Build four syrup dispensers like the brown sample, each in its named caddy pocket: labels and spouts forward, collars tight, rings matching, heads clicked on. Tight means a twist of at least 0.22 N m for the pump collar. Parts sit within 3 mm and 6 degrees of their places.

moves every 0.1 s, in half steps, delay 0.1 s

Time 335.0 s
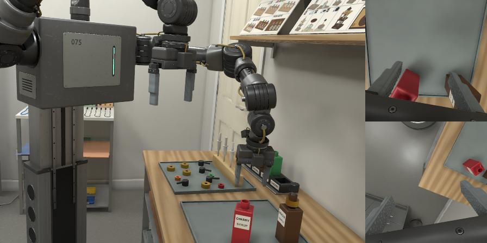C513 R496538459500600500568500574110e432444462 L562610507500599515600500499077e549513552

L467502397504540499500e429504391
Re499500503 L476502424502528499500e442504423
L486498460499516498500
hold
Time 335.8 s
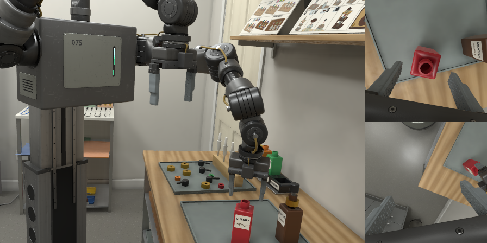C513 R496538460500600500568500574110e432444462 L556610487505599516596500472077e533515528

hold
L502528506
L503556509
L501570508
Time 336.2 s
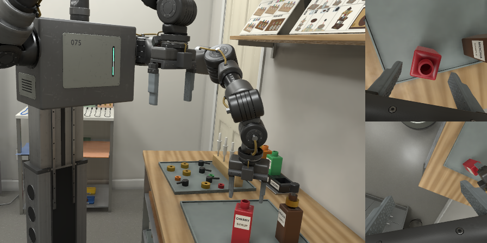C513 R496538459500600500568500574110e432444462 L556614488505599516596499472077e533516528

L503560501
L500550500
L497538499500500500500
L498522501
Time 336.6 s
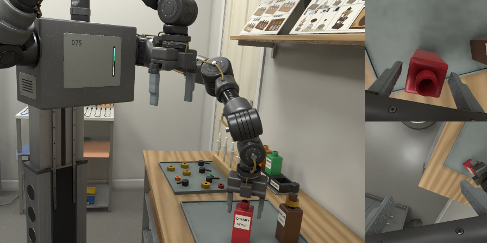C513 R496538459500600500568500574110e432444462 L556626488505599516596500472077e530526526

hold
hold
L500500500500500500460
L500500500500500500460
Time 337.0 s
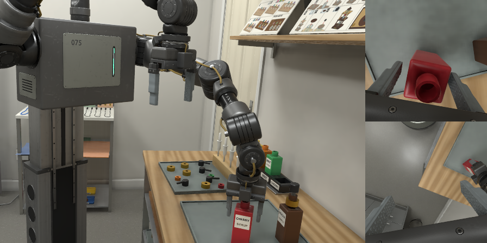C513 R496538459500600500568500574110e432444462 L556628488505599517596500472077e529529525

L500500500500500500460
L500498500500500500460
L500498500500500500490
L500498500500500500490
L500500500500500500490
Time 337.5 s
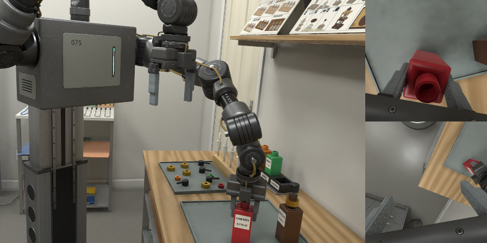C513 R496538459500600500568500574110e432444462 L556628488505598517596500472053e529529525

hold
hold
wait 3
L511476519500504500500
L526456544500512500500
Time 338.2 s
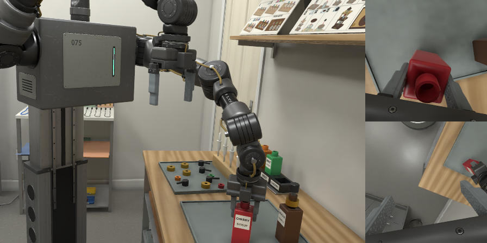C513 R496538459500600500568500574110e432444462 L556628488505598517596500472053e529529525

L546460579500520500500
L558480607501526502500
L570490622501530502500
L571492621500532500500
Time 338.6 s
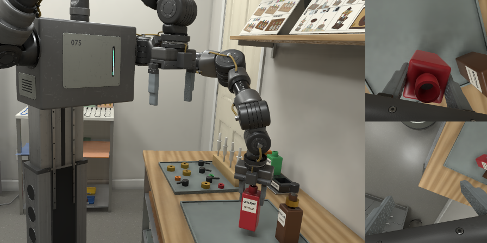C513 R496538459500600500568500574110e432444462 L566621506507598516590500457053e542520540

L566492619500532500500e551488618
L566490617500530500500
L568490618500530500500
L568490618500530500500e523494610
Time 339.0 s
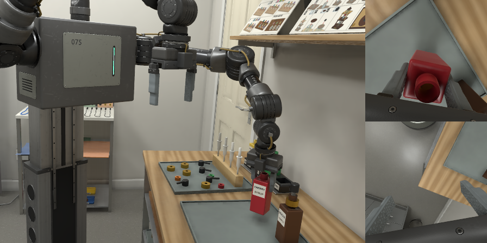C513 R496538459500600500568500574110e432444462 L579619528510599514580500440053e554516565

L568492618500532500500e515498611
L569492620499532498500e512502608
L568490618499532498500e505498600
L568490618500532500500e498504592
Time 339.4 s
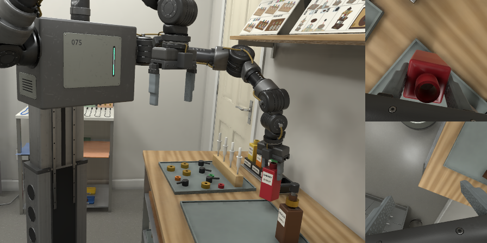C513 R496538459500600500568500574110e432444462 L595618555513599510562500422053e557515587

L569490620502532499500e496506580
L568490618501530497500
L568490616499532498500
L565490615500532500500
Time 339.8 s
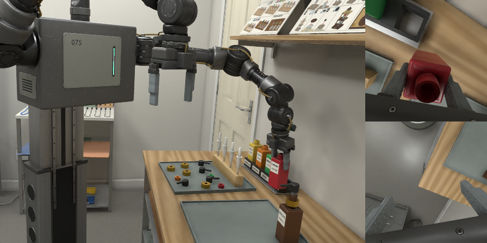C513 R496538459500600500568500574110e432444462 L609616580515599508543500410053e556515604

L555492597500526500500e495514527
L543494574501520497500e496520518
L523496541e498514511
L507498514502504499500e499508503
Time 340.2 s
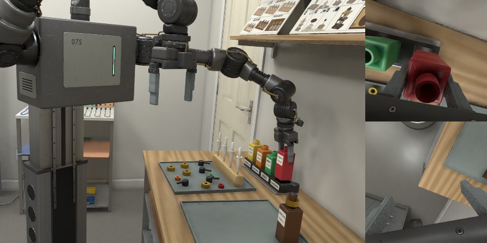C513 R496538459500600500568500574110e432444462 L619615599517599504527500404053e555518611

Le499504498
hold
hold
L500500500
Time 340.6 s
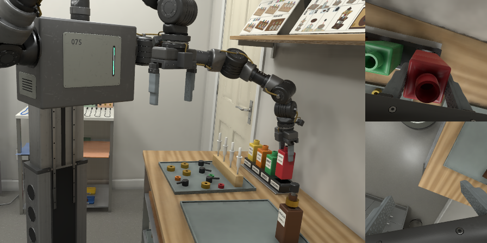C513 R496538459500600500568500574110e432444462 L620614599517598505526500404053e555519612

hold
L500508500
L500522500
L500536500
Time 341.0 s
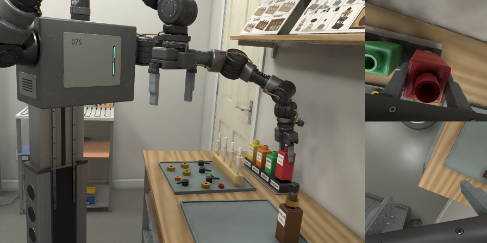C513 R496538459500600500568500574110e432444462 L620616599517598505526500404053e555519611

L500548500
L499550498
L500542500
L500526500
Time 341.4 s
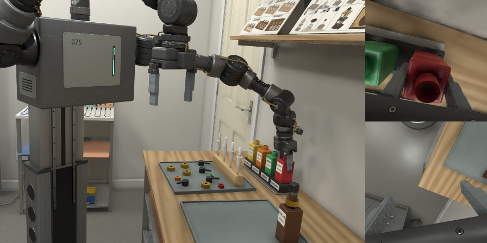C513 R496538459500600500568500574110e432444462 L620625599516599505527500404053e555526607

hold
hold
L498500501
hold
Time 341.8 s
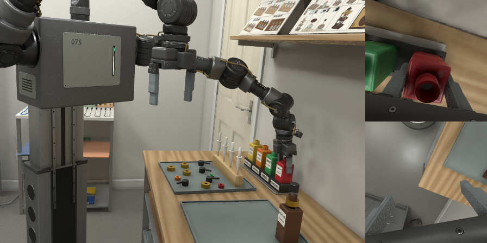C513 R496538459500600500568500574110e432444462 L620628599517598505527500404053e554528606

L500500500500500500514
hold
hold
hold
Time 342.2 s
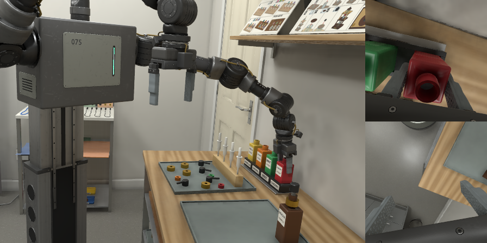C513 R496538459500600500568500574110e432444462 L620628599517598505527500404062e554528606

hold
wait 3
R482512485503526503460 L496462499
R464526470509554507460 L488424496498502501500
R446540455515578507460 L464404483499504503500
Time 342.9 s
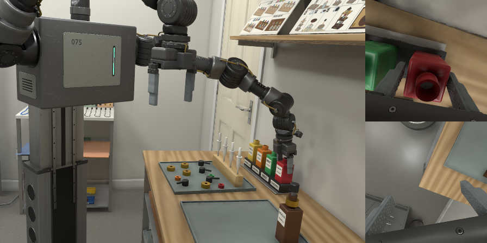C513 R496538459500600500569500573110e431444461 L620627599517598505526500404067e555526607

R435550446519596506460e453552375 L435406465498508507500
R432552439521604505460e432574352 L406426450499512509500e483444561
R434554436522606503462e414580356 L386446438498514511500e482460553
R436552437521604499500 L376460435498516513500e485474537
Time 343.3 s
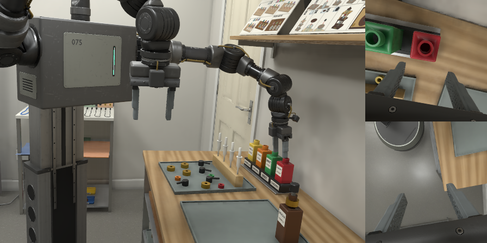C513 R484548448499599514599499511060e422454437 L608608594514599503521500402067e552513621

R439552441519604493500 L374464436498516513500e490482525
R444552441518606490500 L373466438498516513500e494486513
R443550439516606486500 L375466439498514513500e499490503
R443550433515606482500e365580439 L393472448500512513500e506488492
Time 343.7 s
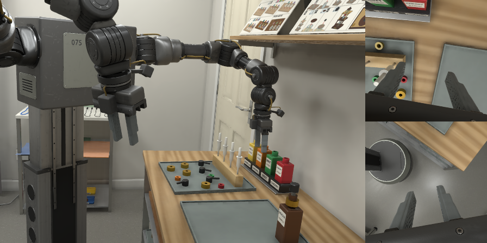C513 R472558437515596523585499448036e399470414 L586601581507600501511500401067e550508628

R442550429512606481500e367586451 L416480459499510511500
R440552425506606481500 L452490476500506506500
R440550425501606478500
R439550428497606478500
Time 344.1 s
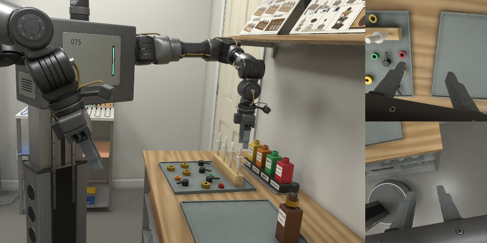C513 R460569423540591511525500403036e372486404 L566595572501600500503500400067e550506626

R437550427495606479500e451560494
R435550423490604482500e496542493 L500500500
R433550424486600484500e533538491
R445538439485582488500e561522492
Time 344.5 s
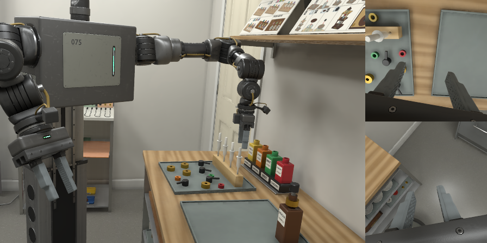C513 R445581405547583468443500418036e361498402 L565595572500600500503500400067e550506626

R460528457489560493500e574510494
R481514477493532498500e554498498
Re530494500
R499498498498502501500
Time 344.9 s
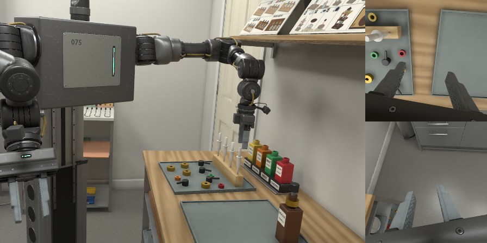C513 R436587395532577445413501450036e371501401 L566595571500600500503500400067e550506626

hold
hold
R500502500
hold
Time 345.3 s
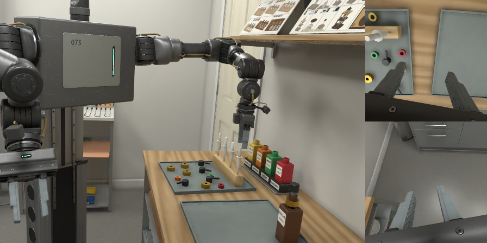C513 R436587395532576444413500451036e373500401 L565595571500600500503500400067e550506626

hold
L500502500
hold
hold
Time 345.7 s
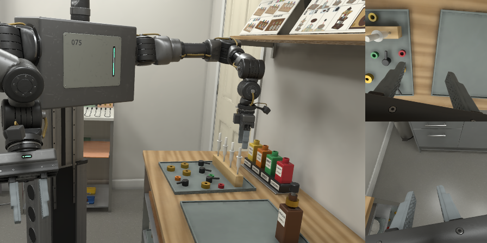C513 R436587395532576444413500451036e373500401 L566595571500600500503500400067e550506626

hold
B499500503
B498500509
B495500520
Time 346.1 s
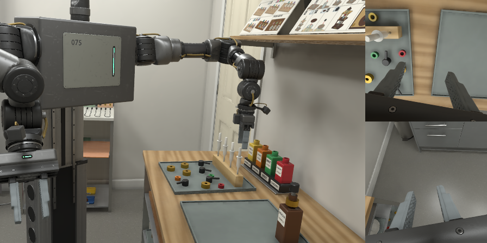C513 R437587395532577444413500450036e373500401 L565596572500600500504500400067e550506626

R501498502 B492500531
L500500506 B490500541
R501496504 B488499550
B485499559
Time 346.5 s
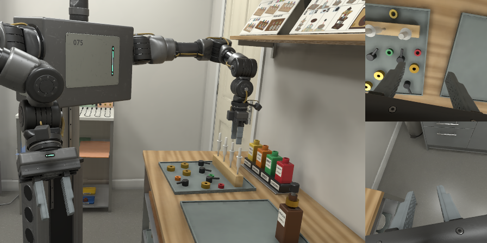C513 R449587401537577448418500442036e383500401 L560595590500600500513500401067e542506639

R501500502 B483499565
R501500502 B482499571
L496498501 B481499577
B480498579
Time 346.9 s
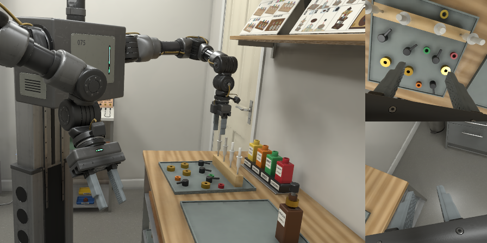C513 R473587418547577456431500427036e408500404 L545595624500600500532500405067e518506668

B479498583
B479498583
B480498581
B480498579
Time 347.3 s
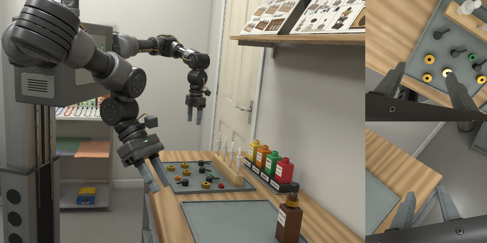C513 R497587443556577468451500413036e437500414 L517596661500600500554500416067e480506697

B481498575
B482499570
B484499564
R499500498 B485499557
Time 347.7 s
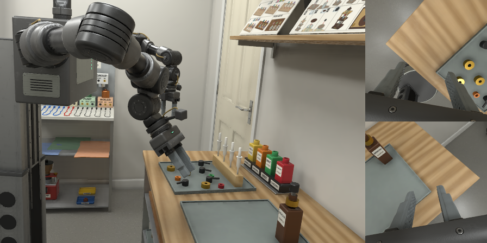C513 R513587471562577481470500404036e461500429 L485595687500600500571500430067e440506715

B487499550
R499500498 L502500499 B490499540
B493499530
R501502496 L505500496 B495500520
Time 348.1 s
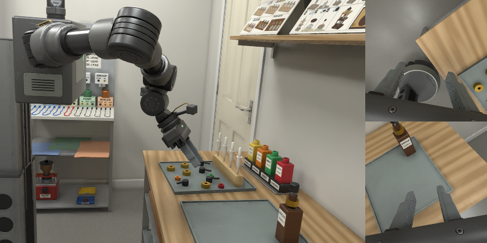C513 R519586489564576490484500401036e475500442 L462595700500600500580500440067e412507721

B498500509
R501502496 L503498497 B500500506
B503500512
L502500499 B506500524
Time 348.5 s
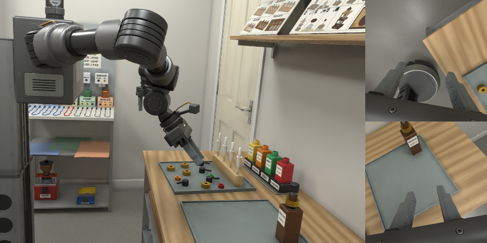C513 R521587493564577492487500401036e478500445 L457595702500600500582500443067e405506722

R501498504 L499502503 B509500535
B512500545
R502500506 L499502504 B514500554
R501500504 L499500503 B516501562
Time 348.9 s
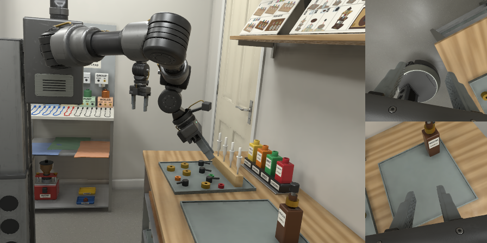C513 R531587510564576499498500400036e491500456 L446595711500600500588500452067e394506725

B518501569
B520501574
B521501579
L499502503 B521501583
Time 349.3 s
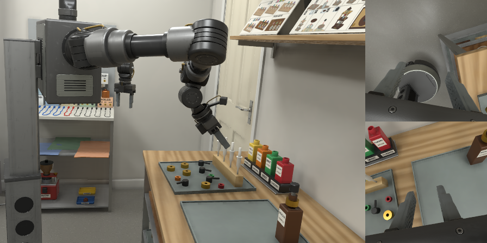C513 R547587545563576512518500402036e517500483 L422595725500600500595500470067e369506728

R499500503 B522501584
B522502585
B521502583
B521502581
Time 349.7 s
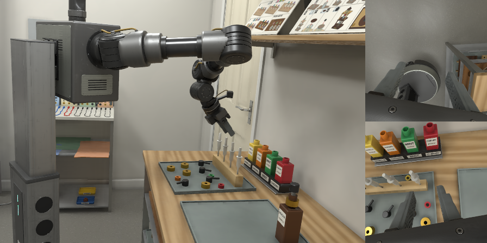C513 R555587590559577527541500409036e541500522 L390595734500600500600500494067e339507724

B520501574
B518501570
B516501562
B514501555
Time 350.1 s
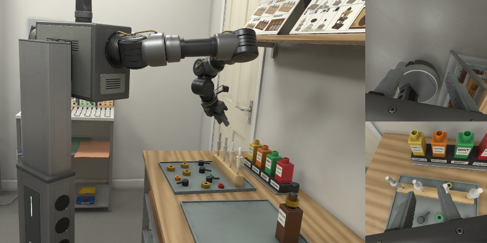C513 R553587630552577538559500419036e554500562 L362596736500600500599500515067e312507715

L501498497 B512501544
R501498496 L502498499 B509501534
B506500523
R502500495 L504498499 B503500512
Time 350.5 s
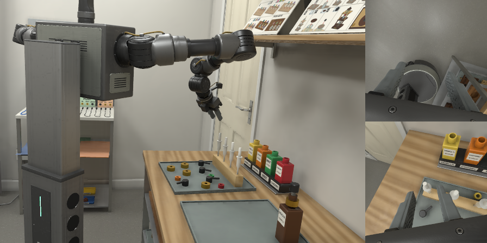C513 R548587652547577544569500427036e558500588 L345596734500600500596500527067e297507706

R502500495
hold
hold
hold
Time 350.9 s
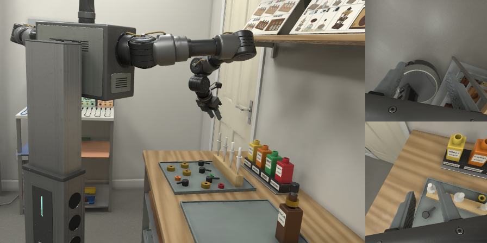C513 R547587654546577545570500428036e558500591 L344595734500600500596500529067e295506705

hold
R510530509500516500500
R521560518500530500500
R525572523500534500500
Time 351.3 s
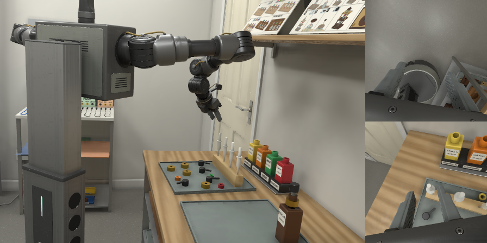C513 R549591655549576542564500424036e558501594 L344595733500600500596500529067e295506705

R522564520500532500500
R514538510500520500500
R504512501
hold
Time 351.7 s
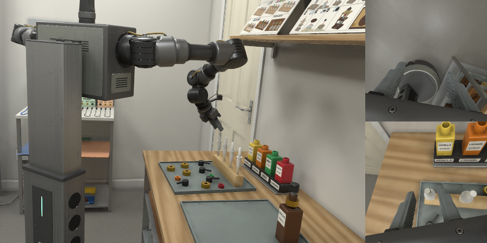C513 R553601658556577532550500413036e553509607 L344596734500600500596500528067e295506705

hold
R509518507
R520538516497500499500
R521548512e508548487
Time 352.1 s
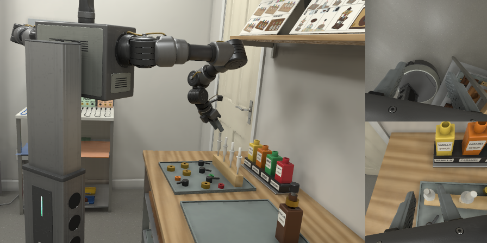C513 R554603659556577532550500413036e553510607 L344595734500600500596500528067e295506705

R513544506e508544487 L500500500
R506536498e504530492
R501526497 L499498498
R499514498
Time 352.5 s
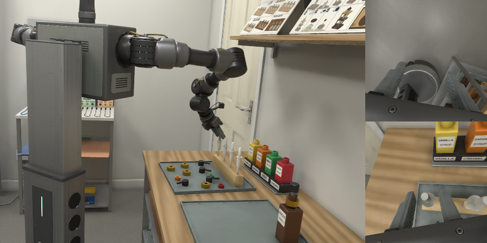C513 R556612660556577531550499413036e554518606 L344595734500600500596500529067e295507705

hold
R501500502 L500500500
R500500500500500500464
hold
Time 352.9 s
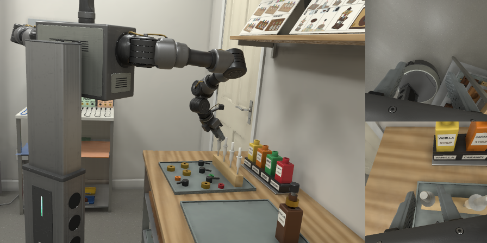C513 R556613660556577531550499413036e554519606 L344595734500600500596500528067e295506705

hold
hold
hold
R500500500
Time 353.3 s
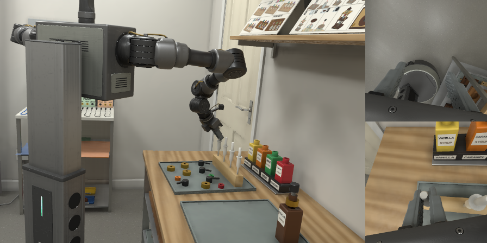C513 R556613660556577531550499413011e554519606 L344595734500600500596500528067e295506705

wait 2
R501468497
R500434500503500501500
R500410500
R504404499500502500500
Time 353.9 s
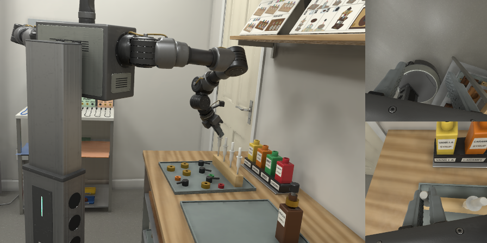C513 R556607660556577532550500413011e555515604 L344595734500600500596500529067e295506705

R518404502498506501500e500432494
R538410506497512499500e496422493
R570426507499522498500e494430494
R598444508500532500500 L500500500
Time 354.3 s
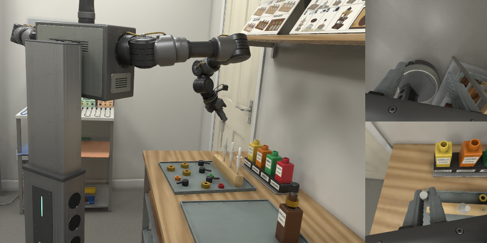C513 R560587660557577530546500411011e555501602 L344595734500600500596500529067e295507705

R615462507500536500500 L502500499
R623474506500538500500
R621480507500538500500
R618480510499538498500
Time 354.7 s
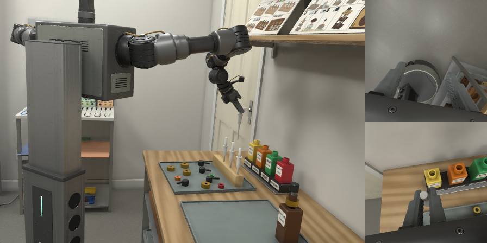C513 R582579662562577515524500403011e554496601 L344595734500600500596500529067e295507705

R596482509501530497500
R568488508501522497500
R536494500499512498500
R513498500
